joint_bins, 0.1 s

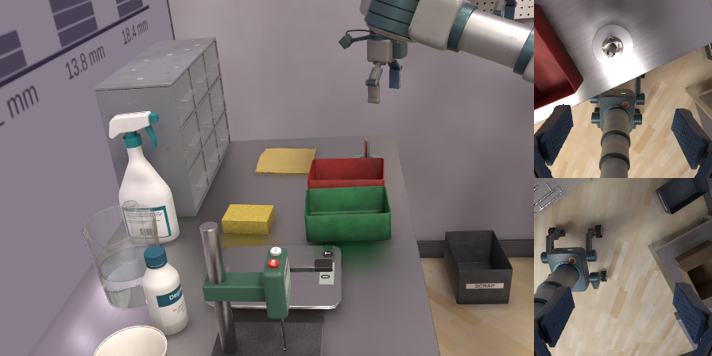R joints -10 114 22 113 115 -89 30, 374 -410 245, 0 0 -100, 0 -100 0, 96. L joints 110 10 -105 79 -69 82 -115, 515 -15 175, 0 -1 -100, 0 -100 1, 96. Torso joints 400. Base. Camera 0 1061 574, 57 -69 -44, -80 -59 -10

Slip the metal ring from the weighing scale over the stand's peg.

128 128 128 128 128 128 128 255 128 128 128 129 128 128 129 255 128 128 128 128
